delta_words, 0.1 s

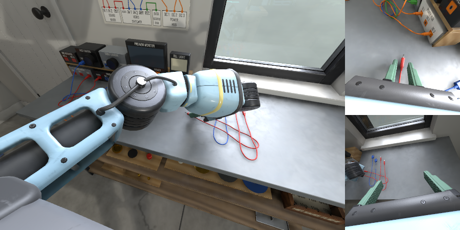R 431 166 154, 10 71 70, 99 1 -15, 110. L 90 398 402, -56 71 43, 61 1 79, 27. Base. Head 17 46. Camera 429, 0 72 70, 100 0 0

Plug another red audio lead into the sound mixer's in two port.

R right 0 L left 1 down 6 away 1 tipaway 0 B500500500
